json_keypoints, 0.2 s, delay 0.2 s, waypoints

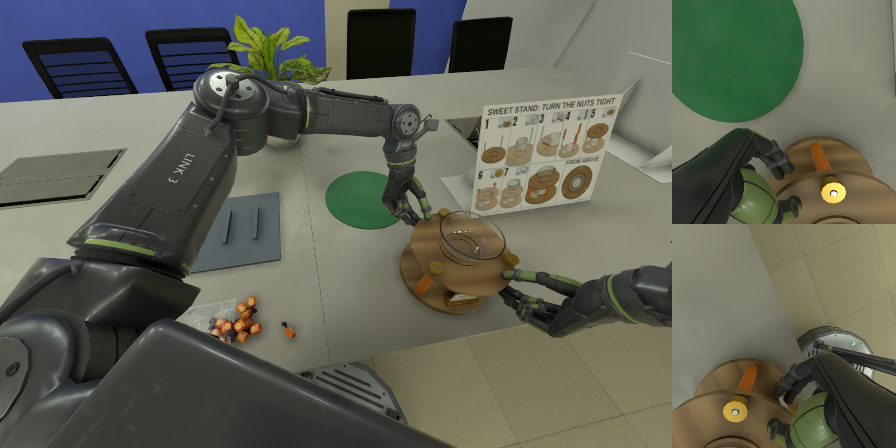R 377 -220 112, 45 72 -53, -29 -45 -84, 24, tips 15 28 124, 24 68 126, 6 67 125, -10 40 66, -21 39 59. L 493 -44 109, -46 -72 -52, -28 -44 85, 26, tips 15 -26 124, 24 -67 126, 6 -67 125, -10 -40 66, -21 -39 60. Base. Head 20 50. Camera 94 24 512, 60 22 -77, 34 -94 0
{"right": {"points": [322.7, -305.8, 176.0, 383.0, -210.0, 130.4, 370.1, -229.8, 93.1], "thumb": [15.2, 28.1, 123.9], "index": [23.6, 67.8, 125.6], "middle": [6.4, 66.6, 125.0], "ring": [-9.6, 40.1, 65.5], "little": [-21.1, 38.9, 59.4]}, "left": {"points": [548.3, 42.7, 171.7, 486.6, -53.5, 128.8, 499.4, -33.5, 89.8], "thumb": [15.1, -26.3, 124.4], "index": [23.5, -66.9, 125.6], "middle": [6.5, -67.1, 125.1], "ring": [-9.7, -40.2, 66.0], "little": [-21.2, -39.3, 59.6]}, "base": [0.0, 0.0, 0.000], "head": [0.351, 0.879]}

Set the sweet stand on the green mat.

{"right": {"points": [332.7, -289.1, 175.9, 393.6, -192.9, 131.5, 380.3, -213.6, 92.4], "thumb": [15.2, 26.0, 124.6], "index": [23.5, 66.7, 125.0], "middle": [6.3, 67.0, 124.6], "ring": [-9.7, 40.0, 66.8], "little": [-21.3, 38.6, 59.7]}, "left": {"points": [538.5, 25.0, 172.7, 476.1, -70.8, 129.6, 489.2, -50.5, 90.2], "thumb": [14.9, -26.2, 124.4], "index": [23.7, -67.7, 125.2], "middle": [6.5, -67.0, 125.1], "ring": [-9.7, -40.2, 66.7], "little": [-21.5, -38.8, 60.1]}, "base": [-0.1, -0.3, 0.000], "head": [0.351, 0.873]}
